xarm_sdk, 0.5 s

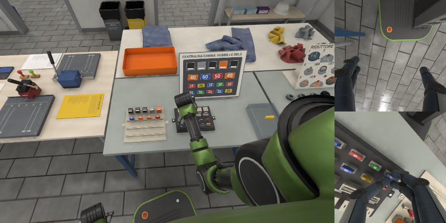R 486 -274 850, -13 19 -97, -42 88 23, 0, tips 0 -8 142, 12 12 146, -12 6 144. L 129 253 720, 4 2 -100, -99 11 -4, 126, tips 0 75 145, 12 -74 147, -12 -74 147. Base. Head -21 56. Camera 97 -25 1655, 52 -20 -83, -35 -94 0
right.set_servo_cartesian([486.3, -274.1, 849.7, 166.7, -1.7, -154.1])
right.set_gripper_position(0)
right.move_thumb(0.0, -7.9, 142.4)
right.move_index(11.5, 11.5, 146.3)
right.move_middle(-11.5, 5.9, 143.9)
left.set_servo_cartesian([129.2, 253.5, 720.2, -178.0, 1.5, -96.5])
left.set_gripper_position(850)
left.move_thumb(0.0, 75.2, 145.4)
left.move_index(11.5, -74.1, 146.5)
left.move_middle(-11.5, -74.1, 146.5)
base.move(0.0, 0.0, 0.0)
head.move(-20.7, 56.2)

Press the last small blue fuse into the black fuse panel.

right.set_servo_cartesian([485.9, -274.2, 849.5, 166.7, -1.7, -154.2])
right.set_gripper_position(85)
right.move_thumb(0.0, -15.5, 145.2)
right.move_index(11.5, 14.2, 146.4)
right.move_middle(-11.5, 13.7, 146.3)
left.set_servo_cartesian([129.3, 253.3, 720.2, -178.0, 1.6, -96.5])
head.move(-20.7, 56.3)
